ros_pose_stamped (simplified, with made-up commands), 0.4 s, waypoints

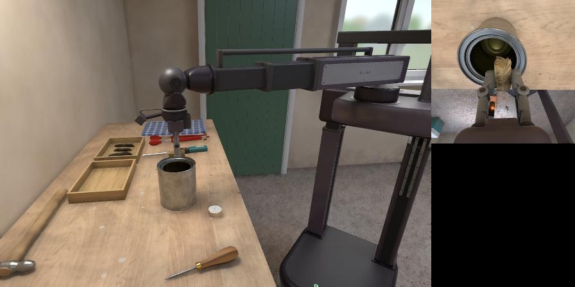R 707 -378 1031, 0 0 -100, -66 -75 -1, 21. Camera 1173 129 1323, -73 -58 -37, -62 79 0
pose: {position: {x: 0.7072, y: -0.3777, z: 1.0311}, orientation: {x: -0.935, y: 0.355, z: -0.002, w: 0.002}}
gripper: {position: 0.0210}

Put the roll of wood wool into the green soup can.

pose: {position: {x: 0.7215, y: -0.3694, z: 1.0310}, orientation: {x: -0.935, y: 0.355, z: -0.003, w: 0.004}}
gripper: {position: 0.0134}
